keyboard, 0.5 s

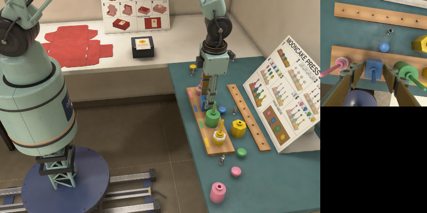R 197 757 882, 0 100 0, 13 0 -99, 60. Base. Camera 1627, 0 67 74, 100 0 0

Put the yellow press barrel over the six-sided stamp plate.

> r70 s1
